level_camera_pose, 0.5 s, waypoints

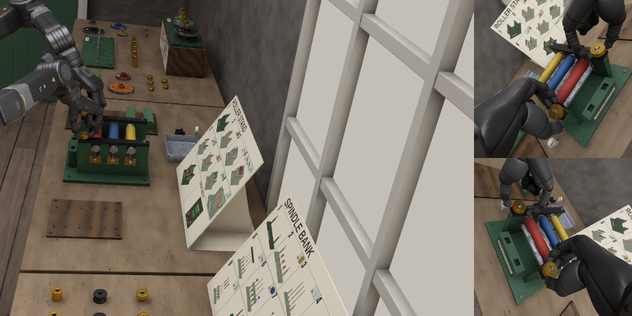R -315 780 1583, 1 100 -1, 71 0 70, 22, tips 11 28 124, 25 64 125, 7 65 125, -10 43 56, -22 42 51. L -342 780 1739, -1 100 0, -96 -1 27, 33, tips 15 -23 125, 23 -71 126, 6 -71 125, -10 -40 66, -22 -39 59. Base. Camera 918, 7 45 89, 99 -15 0
R421695646501600499571500570022t500500500i500500500m500500500r500500500l500500500 L415695685499600500404499527033t500500500i500500500m500500500r500500500l500500500 B500500500

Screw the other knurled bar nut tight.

R421695646501600499586499550006t509519494i497491498m499490497l501500501 L415695685500600500414500550034
